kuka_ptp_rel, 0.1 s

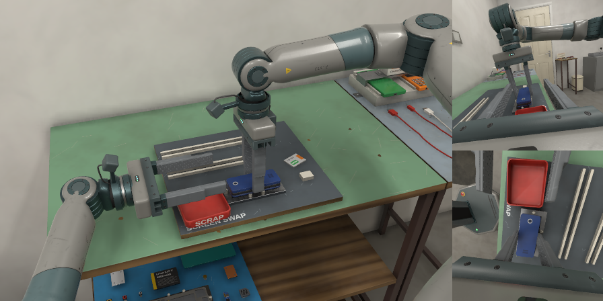R joints 99 37 -100 101 -78 85 -6, 594 -178 49, -8 3 -100, 92 -37 -9, 47. L joints 58 20 -56 73 141 -71 100, 608 -78 112, -37 -93 0, -93 37 0, 85. Torso joints 618. Base. Camera 61 319 671, 63 -50 -60, -63 -78 -1

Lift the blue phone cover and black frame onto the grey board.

R: PTP_REL {A1 0.23, A2 0.01, A3 0.12, A4 -0.04, A5 0.23, A6 0.23, A7 -0.04}
R: GRIP(37.3)
L: PTP_REL {A1 -0.06, A2 -0.01, A3 -0.02, A4 0.05, A5 -0.03, A6 0.05, A7 -0.03}
